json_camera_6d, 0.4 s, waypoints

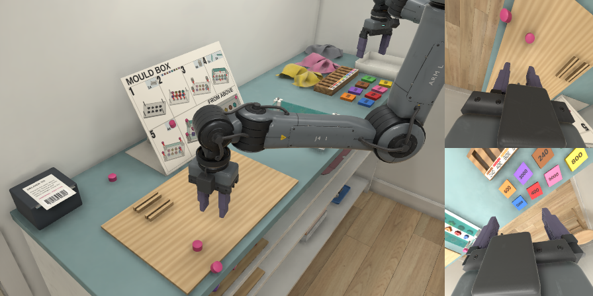R 562 -361 1342, -1 82 57, 93 -21 31, 94. L -19 132 795, 0 82 57, -91 -23 33, 37. Base. Camera 655, 1 -82 -57
{"right": {"position": [0.562, -0.361, 1.342], "rotation": [-0.373, -0.527, 0.764, 0.928, -0.205, 0.311], "gripper": 0.094}, "left": {"position": [-0.019, 0.132, 0.795], "rotation": [-0.407, 0.519, -0.752, -0.913, -0.235, 0.332], "gripper": 0.037}, "base": [0.000, 0.000, 0.000]}

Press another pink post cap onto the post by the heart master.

{"right": {"position": [0.562, -0.361, 1.343], "rotation": [-0.373, -0.526, 0.764, 0.928, -0.206, 0.311], "gripper": 0.094}, "left": {"position": [-0.056, 0.167, 0.771], "rotation": [-0.405, 0.514, -0.756, -0.914, -0.236, 0.330], "gripper": 0.037}, "base": [0.000, 0.000, 0.000]}
